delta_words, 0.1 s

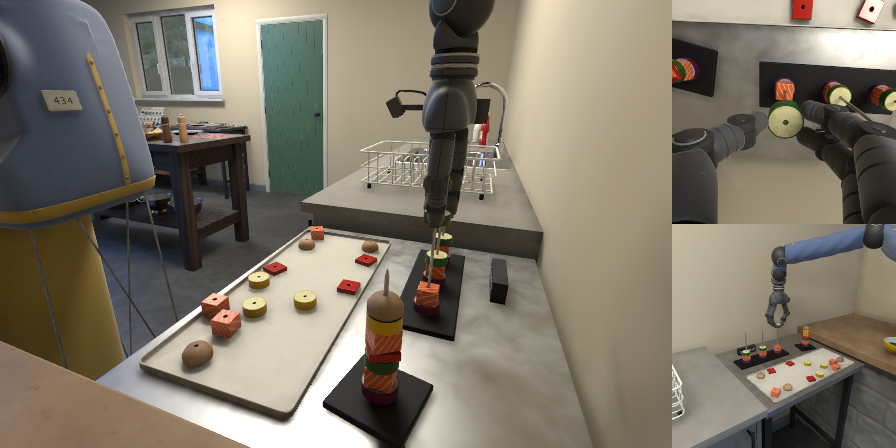R 154 151 497, 0 100 0, 37 0 93, 30, tips 0 -27 176, 15 26 178, -15 25 178. Camera 340, 0 34 94, 100 -1 0

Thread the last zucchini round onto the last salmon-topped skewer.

R left 1 down 30 tipaway 0 close 15t500505499i500497499m500496499
